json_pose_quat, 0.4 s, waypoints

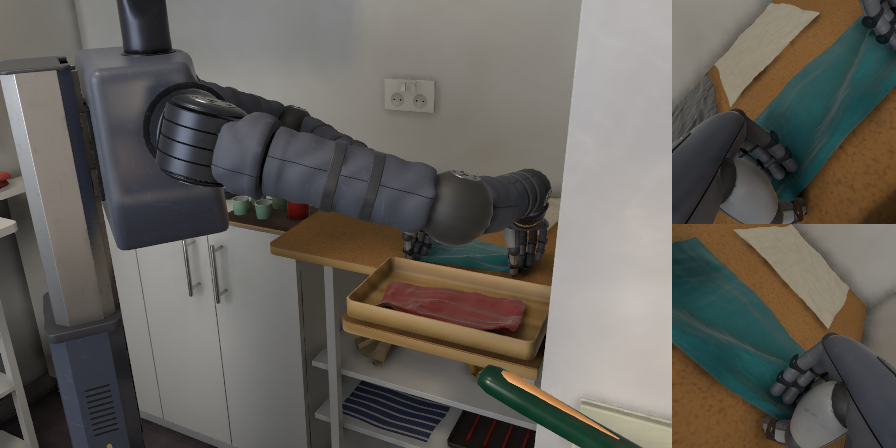R 664 -141 876, 3 3 -100, 67 75 4, 20, tips 15 21 124, 21 56 125, 4 56 125, -13 58 122, -28 59 109. L 535 0 876, 4 2 -100, -91 -41 -4, 26, tips 14 -16 124, 21 -56 126, 4 -57 125, -12 -57 122, -28 -60 109. Base. Camera -102 -1018 1421, 38 85 -37, 91 -42 -3
{"right": {"position": [0.664, -0.141, 0.876], "rotation": [0.010, 0.356, 0.934, 0.020], "gripper": 0.020, "thumb": [0.015, 0.021, 0.124], "index": [0.021, 0.056, 0.125], "middle": [0.004, 0.056, 0.125], "ring": [-0.013, 0.058, 0.122], "little": [-0.028, 0.059, 0.109]}, "left": {"position": [0.535, 0.000, 0.876], "rotation": [0.017, -0.841, 0.541, -0.013], "gripper": 0.026, "thumb": [0.014, -0.016, 0.124], "index": [0.021, -0.056, 0.126], "middle": [0.004, -0.057, 0.125], "ring": [-0.012, -0.057, 0.122], "little": [-0.028, -0.060, 0.109]}, "base": [0.000, 0.000, 0.000]}

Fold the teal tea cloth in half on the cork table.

{"right": {"position": [0.665, -0.141, 0.874], "rotation": [0.010, 0.356, 0.934, 0.028], "gripper": 0.021, "thumb": [0.015, 0.019, 0.124], "index": [0.021, 0.057, 0.125], "middle": [0.004, 0.057, 0.125], "little": [-0.027, 0.060, 0.109]}, "left": {"position": [0.535, 0.000, 0.874], "rotation": [0.022, -0.841, 0.541, -0.016], "gripper": 0.028, "thumb": [0.014, -0.014, 0.125], "index": [0.021, -0.057, 0.126], "middle": [0.004, -0.058, 0.126]}}
